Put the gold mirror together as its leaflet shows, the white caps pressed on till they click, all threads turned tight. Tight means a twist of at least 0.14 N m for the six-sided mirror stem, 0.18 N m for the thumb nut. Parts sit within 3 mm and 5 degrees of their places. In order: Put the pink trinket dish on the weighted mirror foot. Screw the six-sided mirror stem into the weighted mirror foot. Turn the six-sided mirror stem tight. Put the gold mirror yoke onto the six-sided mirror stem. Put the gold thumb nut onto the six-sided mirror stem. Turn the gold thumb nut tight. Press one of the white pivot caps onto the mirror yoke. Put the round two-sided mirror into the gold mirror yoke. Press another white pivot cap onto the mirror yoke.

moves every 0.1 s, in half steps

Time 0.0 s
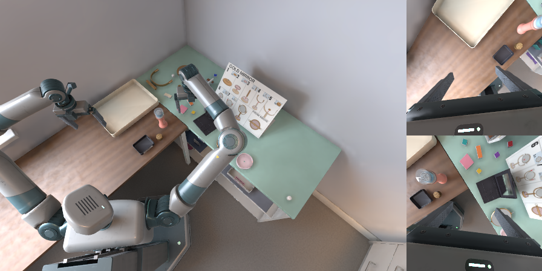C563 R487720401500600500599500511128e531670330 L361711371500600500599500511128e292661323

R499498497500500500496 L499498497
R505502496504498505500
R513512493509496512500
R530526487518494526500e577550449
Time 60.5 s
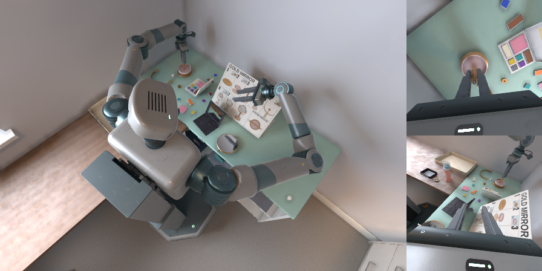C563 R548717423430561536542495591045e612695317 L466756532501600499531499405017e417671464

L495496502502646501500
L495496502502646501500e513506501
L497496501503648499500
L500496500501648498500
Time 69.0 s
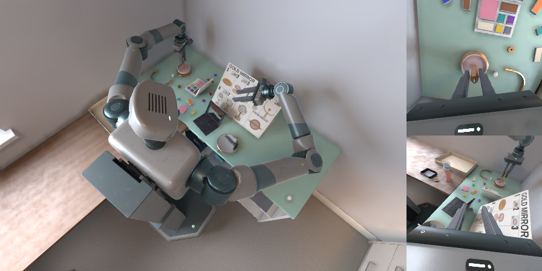C563 R548717423430561536541495591045e612696318 L465756533500600500467500406029e416672464

L498496495500354500500
L497496496501356498500
L499496497501356498500e512500502
L499498497500354500500
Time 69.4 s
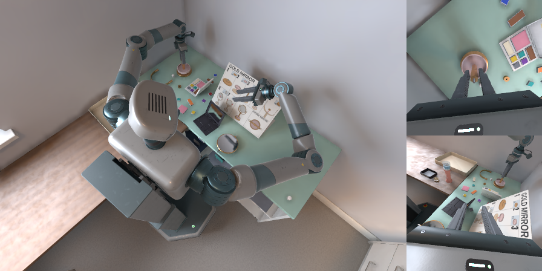C563 R548717423430561536541495591045e612696318 L464756533500600501547500412029e415671464

L502496497500354500500
L502496497500354500500e517496498
L500496496501354498500
L499496497501354498500
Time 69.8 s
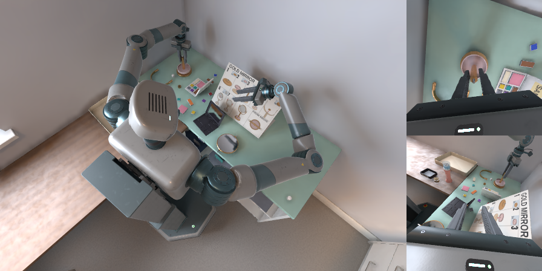C563 R548716423430561536541495591045e612695318 L465755533500600501597500476029e416670464

L497498496501354498500
L499498497501356498500e512498500
L499498497501356498500
L500496496499354497500
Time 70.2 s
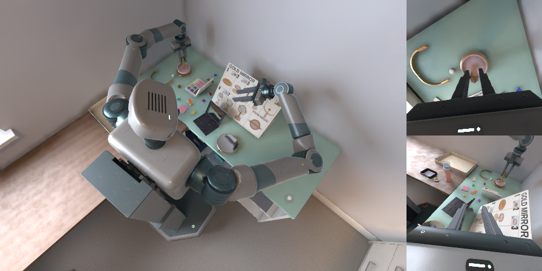C563 R548717423430561536541495591045e612695318 L465756533500600501589500546029e416670464

L500498496498354499500
L497498496498354499500e518502501
L499498497500362500500
L499496497500400500500
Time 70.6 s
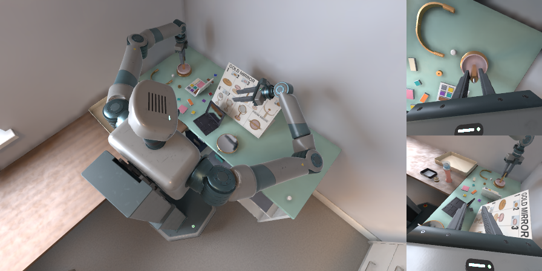C563 R548717423430561536542495591045e612696318 L465756533500600500516500599029e416669464

hold
hold
hold
hold
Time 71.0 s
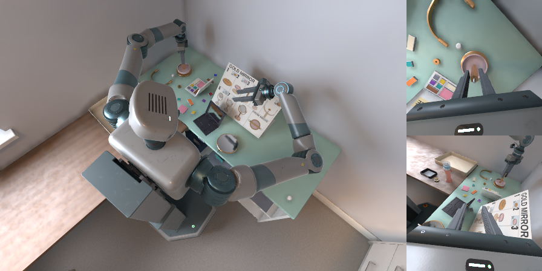C563 R548716423430561536541495591045e612696318 L465756533500600500493500600029e417669464

hold
L499498497502548501478
L497498496502596501500e507502499
L497498496502632501500
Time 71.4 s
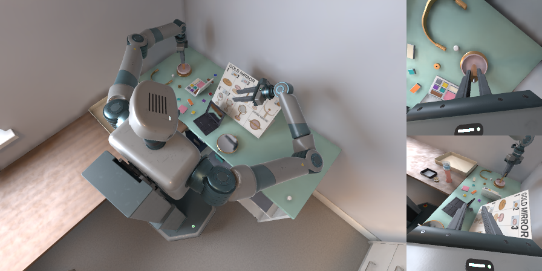C563 R548717423430561536541495591045e612696318 L465756533500600500514500599018e416669464

L497498496500644500500
L497498496500648500500
L499498497500646500500e510510499
L499498497500646500500
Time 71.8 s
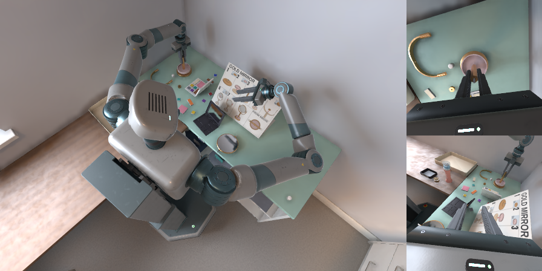C563 R548717423430561536542495591045e612696318 L465756533500600500576500565018e416670464

L499498497500644500500
L498498499500644500500e513504498
L498498499500644500500
L498498499502644501500
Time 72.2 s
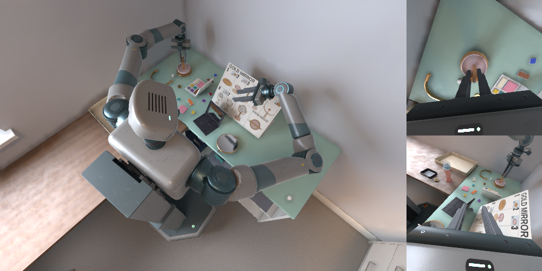C563 R548716423430561536541495591045e612695318 L465756533500600500598500478018e416670464

L498498499502644501500
L498498499502644501500
L500498500502644501500e513506501
L501498498502644501500
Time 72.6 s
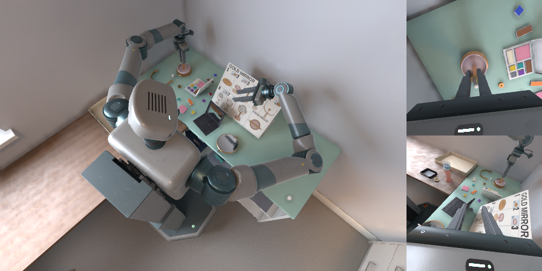C563 R548717423430561536542495591045e612695318 L464756533500600500550500414018e415672464

L501498498502644501500
L501498498502646501500
L501498498502648501500e513506501
L501498498502638501500
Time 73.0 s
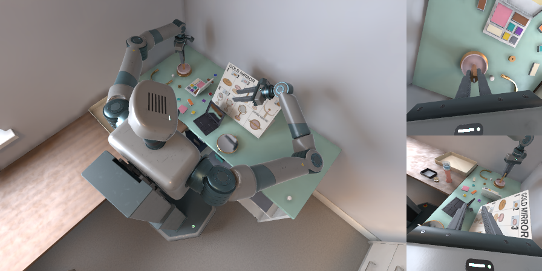C563 R548717423430561536541495591045e612696318 L464756533500600500470500404018e415672464

L501498498502614501500
L502498497502590501500
L502498497500576500500
L502498497500570500500
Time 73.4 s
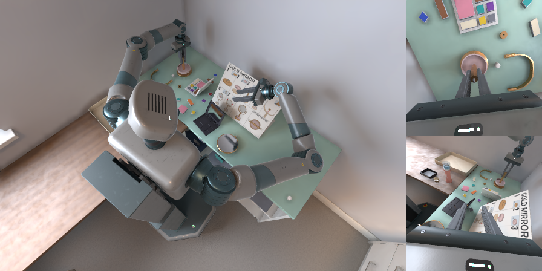C563 R548717423430561536541495591045e612696318 L464756533500600500422500437018e415673464

L502498497500568500500e511502497
L500498496500568500500
L500498496500566500500
L500498496500556500500
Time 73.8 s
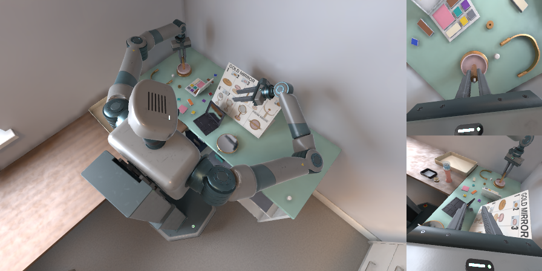C563 R548717423430561536541495591045e612695318 L464756533500600501404500471017e415673464

L500498496500536500500
L500498496500518500500
hold
hold
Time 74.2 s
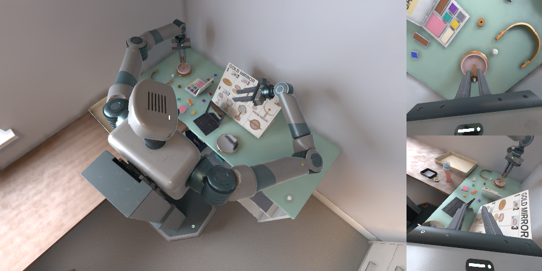C563 R548717423430561536542495591045e612695318 L465756533500600501401500487017e415673464

hold
L500498496500520500500
L500498496500538500500
L500498496500552500500
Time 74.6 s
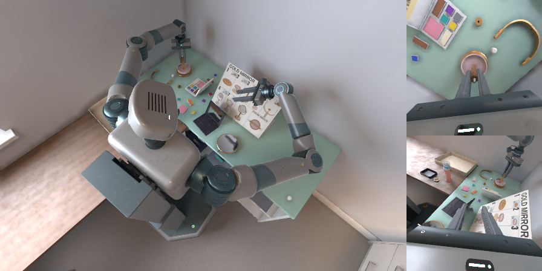C563 R548717423430561536541495591045e612695318 L465756533500600501400500496017e415673464

L500498496500554500500
L500498496500540500500
L500498496500524500500
hold
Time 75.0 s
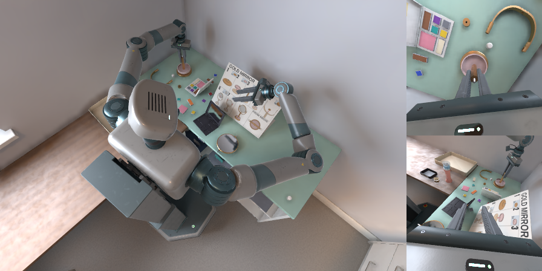C563 R548717423430561536541495591045e612695318 L465756533500600500402500520017e415673464

hold
hold
hold
L500498496500460500511e517498503
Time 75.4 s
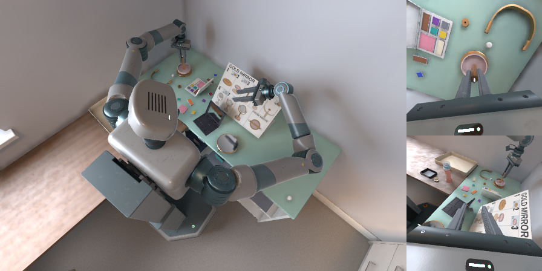C563 R548717423430561536541495591045e612695318 L465756533500600500402500521017e415674464

L500498496500422500500
L500498496500392500500
L500494496500382500500
L500496496500380500500e514496499
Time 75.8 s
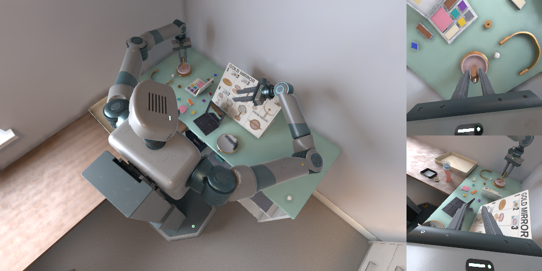C563 R548717423430561536542495591045e612696318 L465756533500600500407500464028e415673464

L500496496500384500500
L499496497500416500500
L499496497500456500478
L497498496500502500500
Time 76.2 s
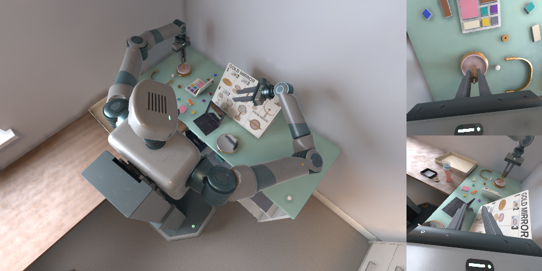C563 R548717423430561536541495591045e612695318 L465756533500600500431500428018e416672464

L499498497500534500500
L499498497500552500500
L499498497500554500500
L499498497500540500500
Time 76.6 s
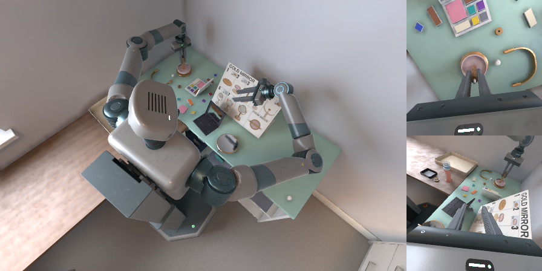C563 R548717423430561536541495591045e612695318 L465756533500600500415500448017e416673464

L499498497500524500500
hold
hold
hold
hold
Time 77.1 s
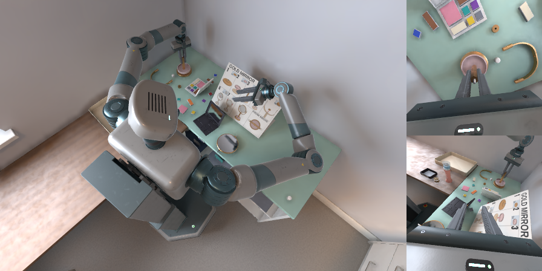C563 R548717423430561536541495591045e612695318 L465756533500600500411500454017e416673464

L499498497500502500522
hold
hold
hold
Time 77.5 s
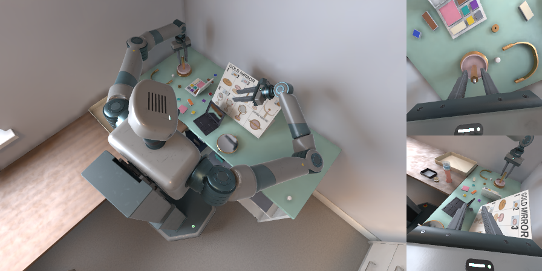C563 R548717423430561536541495591045e612695318 L465756533500600500411500454039e416673464

L497492501
L493486508
L484472521500496500500
L472458533500490500500
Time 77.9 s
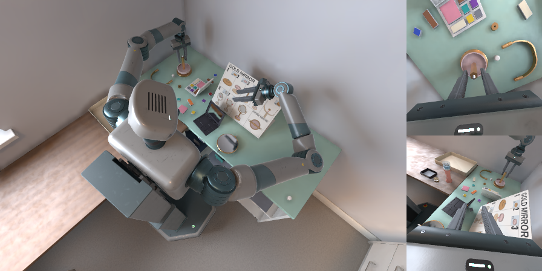C563 R548717423430561536541495591045e612695318 L463754535500600500412500453039e417673464

L457444528499472502500
L442438509497446505500
L431452480494420510500e466468499
L425478453494402515500
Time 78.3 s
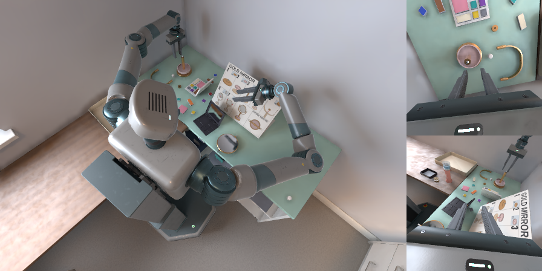C563 R548717423429561536541495591045e612695318 L454745537497600497431496428039e415668464

L425510433492390518500
L429540419492384523500
L433562412493380528500e451518493
L441574409496376532500
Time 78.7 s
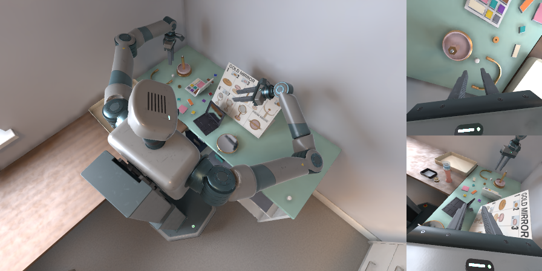C563 R548717423430561536541495591045e612695318 L442752524488599489491488401039e403668463

L452574409498376536500
L482568414500380541500
L508558424500390541500e553532504
L525542443501414535500
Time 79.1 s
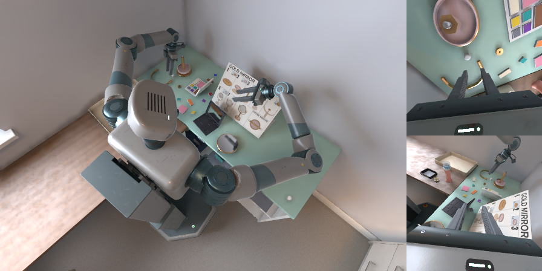C563 R548716423430561536542495591045e612695318 L439764511478595478556494417039e402673463

L527526460500440528500
L517512478500466516500
L510504487
L501500494
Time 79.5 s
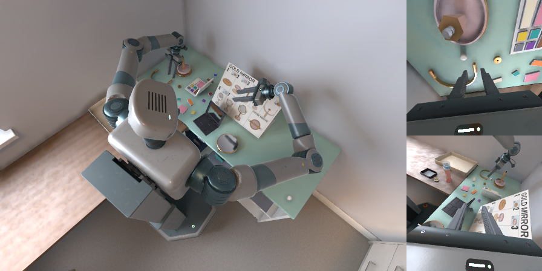C563 R548717423430561536541495591045e612695318 L442766508474593473572500430039e408675463

hold
hold
L499500497
L497510494
L493524487
